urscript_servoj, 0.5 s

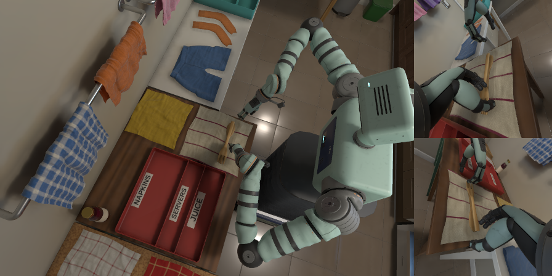R joints 80 75 -80 137 68 -56 62, 406 -125 84, 0 -1 -100, 68 73 0, 39, tips 13 13 105, 18 65 106, 4 65 105. L joints 49 50 -46 132 75 -86 51, 402 74 64, 1 0 -100, -61 80 0, 33, tips 13 -18 104, 17 -63 105, 3 -65 105. Torso joints 202. Base. Camera 501 429 1024, 4 -38 -92, -95 -31 8
servoj([1.3927, 1.3024, -1.3990, 2.3870, 1.1846, -0.9733, 1.0789]) # right
rq_move(131) # right
set_thumb([0.013, 0.013, 0.105]) # right
set_index([0.018, 0.065, 0.106]) # right
set_middle([0.004, 0.065, 0.105]) # right
servoj([0.8552, 0.8798, -0.7952, 2.3015, 1.3123, -1.4971, 0.8882]) # left
rq_move(150) # left
set_thumb([0.013, -0.018, 0.104]) # left
set_index([0.017, -0.063, 0.105]) # left
set_middle([0.003, -0.065, 0.105]) # left
set_torso([0.202])
set_base([0.000, 0.000, 0.0000])

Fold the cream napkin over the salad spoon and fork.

servoj([1.4124, 1.2573, -1.4659, 2.3114, 1.3641, -0.7748, 0.5340]) # right
rq_move(130) # right
servoj([0.8386, 0.9402, -0.7759, 2.2576, 1.4944, -1.3578, 0.4737]) # left
rq_move(130) # left
set_thumb([0.013, -0.013, 0.104]) # left
set_index([0.017, -0.066, 0.105]) # left
set_base([0.000, 0.000, -0.0001])
